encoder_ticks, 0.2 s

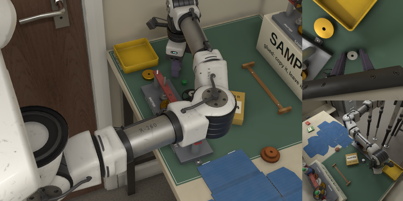R joints 4 89 -88 84 88 -92 -62, 699 359 15, 1 -1 -100, 62 79 0, 36. Torso joints 572. Base. Camera 246 -487 908, 27 62 -74, 92 -39 1
2089,3060,1049,3002,3052,996,1347,36,572,0,0,2048

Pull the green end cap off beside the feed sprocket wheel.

2090,3081,1077,3003,3072,966,1392,31,573,0,0,2048
